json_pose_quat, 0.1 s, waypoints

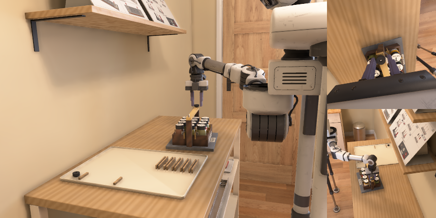R 575 -563 170, 0 0 -100, -100 -3 0, 33. Base. Camera 249 817 422, 34 -92 -19, -94 -34 -4
{"arm": {"position": [0.575, -0.563, 0.170], "rotation": [0.002, -0.717, 0.697, 0.001], "gripper": 0.033}, "base": [0.000, 0.000, 0.000]}

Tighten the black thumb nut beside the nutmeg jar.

{"arm": {"position": [0.575, -0.562, 0.169], "rotation": [0.001, -0.717, 0.698, 0.001], "gripper": 0.000}}
